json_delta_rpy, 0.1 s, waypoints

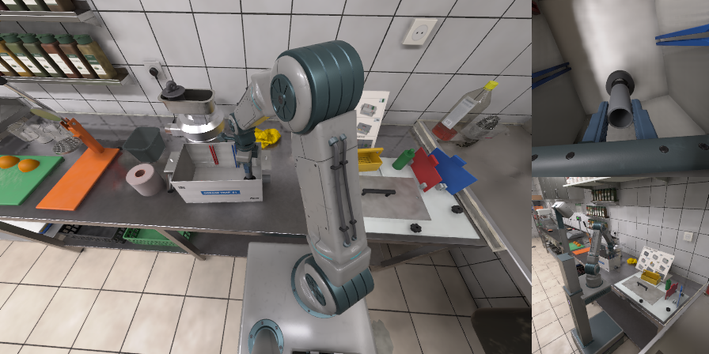R 459 250 128, 0 0 -100, 99 -10 0, 29. Base. Head 3 54. Camera -4 154 706, 58 3 -81, 5 -100 0

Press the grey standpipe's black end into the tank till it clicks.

{"arm": {"position": {"x": 0.2, "y": -0.4, "z": -30.3}, "rotation": {"roll": 0.1, "pitch": 0.0, "yaw": -0.2}, "grip": 0.00}, "base": {"forward": 0.8, "left": 0.0, "turn_left": 0.0}, "head": {"pan": 0.2, "tilt": 0.0}}
